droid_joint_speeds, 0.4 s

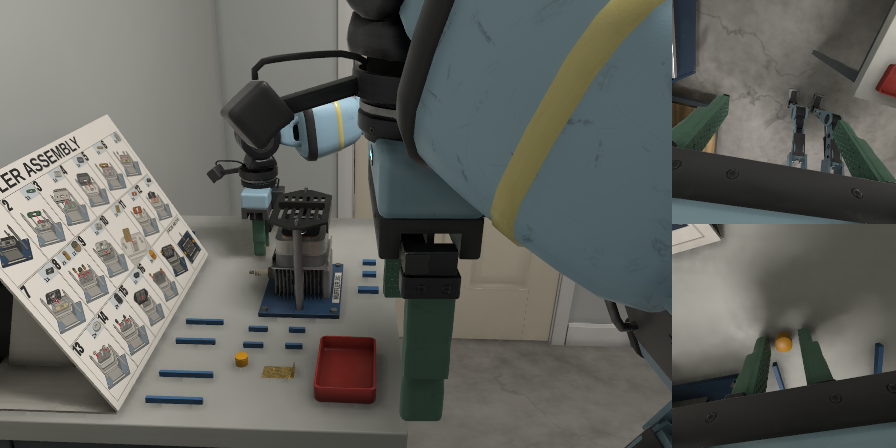R joints 108 48 -89 69 87 -83 23, 600 -399 16, 1 0 -100, -4 -100 0, 30. L joints 130 57 -71 113 -69 115 -118, 411 287 282, 0 0 -100, 0 -100 0, 110. Torso joints 418. Base. Camera 452 575 471, 1 -92 -39, -100 -1 0

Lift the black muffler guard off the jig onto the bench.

[0.05, 0.01, 0.02, 0.02, 0.01, -0.07, 0.01, 0.72, 0.00, 0.00, 0.00, 0.00, 0.00, 0.00, 0.00, 0.00, 0.000, 0.000, 0.000, 0.000]
